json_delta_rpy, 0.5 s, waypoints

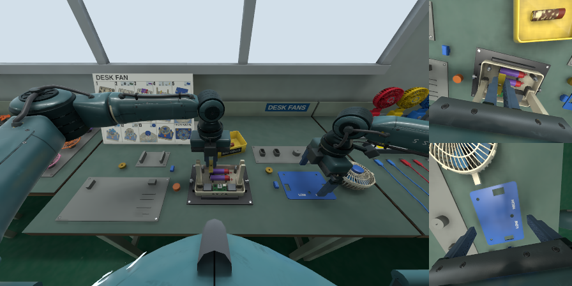R 389 -320 53, -1 -1 -100, -100 0 1, 110. L 426 11 78, 0 0 -100, 0 -100 0, 13. Base. Head 0 42. Camera 113 0 448, 74 0 -67, 0 -100 0

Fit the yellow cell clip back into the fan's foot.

{"right": {"position": {"x": 0.1, "y": 0.0, "z": -0.1}}, "left": {"position": {"x": 0.1, "y": 0.8, "z": -33.4}, "rotation": {"roll": 0.0, "pitch": 0.0, "yaw": -0.5}, "grip": 0.00}, "base": {"forward": -0.1, "left": 0.1, "turn_left": 0.0}, "head": {"pan": 0.0, "tilt": -0.1}}
